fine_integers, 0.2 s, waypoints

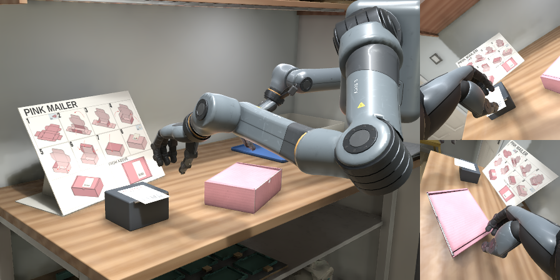R 434 -158 929, -17 6 -98, 82 56 -11, 26, tips 17 26 123, 25 68 125, 6 68 124, -15 69 121. L 460 256 968, 29 -20 -94, -91 24 -33, 26, tips 16 -25 124, 25 -68 125, 6 -68 124, -15 -68 121. Base. Camera -160 1202 1292, 48 -85 -23, -87 -49 1
43421,-15786,92924,-14041,-26135,447,2575,1701,2581,12340,2543,6805,12484,560,6807,12439,-1452,6861,12101,46001,25560,96777,-17947,23874,-5069,2601,1645,-2527,12361,2539,-6770,12494,560,-6786,12417,-1450,-6846,12100,0,0,0

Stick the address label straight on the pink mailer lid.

43418,-15791,92930,-14044,-26141,448,2582,1709,2568,12340,2545,6808,12528,560,6859,12441,-1471,6873,12104,45925,28800,97680,-17609,23580,-5199,2624,1633,-2506,12362,2525,-6791,12498,560,-6771,12460,-1413,-6844,12102,1,1,1
